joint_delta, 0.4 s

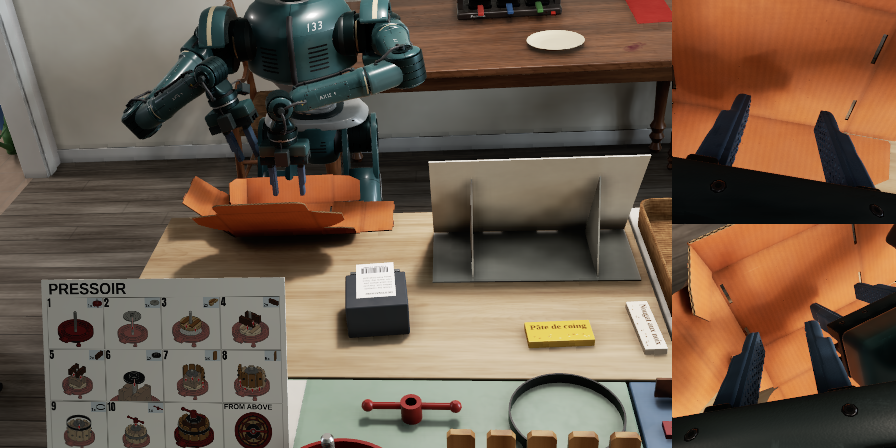R joints 65 30 -50 111 78 -104 76, 434 -77 170, 9 29 -95, 9 95 30, 35. L joints 94 17 -99 92 88 -81 75, 470 18 89, 9 -1 -100, 0 100 -1, 54. Torso joints 323. Base. Camera 2120 410 1021, -84 -15 -52, -11 99 -9

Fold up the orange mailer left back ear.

R648403269363490515484555 L483746566627533603511446 B500500500
